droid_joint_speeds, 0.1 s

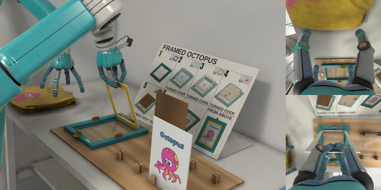R joints 131 34 -105 91 -69 61 22, 512 -9 935, 33 7 -94, -54 -81 -25, 4, tips 0 -8 124, 8 0 123, 0 9 123, -9 0 124. L joints 130 63 -118 119 -63 61 118, 408 203 864, 0 -1 -100, 60 80 0, 126, tips 0 72 123, 73 0 123, 0 -73 123, -73 0 123. Torso joints 285. Base. Camera -22 -1038 1300, 50 80 -33, 86 -51 7

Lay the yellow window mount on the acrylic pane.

[0.05, 0.11, -0.06, 0.52, -0.21, -0.20, 0.27, 0.94, 0.000, -0.014, 0.003, 0.015, 0.000, 0.003, 0.000, 0.016, 0.002, -0.016, 0.000, 0.003, 0.00, 0.00, 0.00, 0.00, 0.00, 0.00, -0.01, 0.00, 0.000, 0.000, 0.000, 0.000, 0.000, 0.000, 0.000, 0.000, 0.000, 0.000, 0.000, 0.000, 0.000, 0.000, 0.000, 0.00]
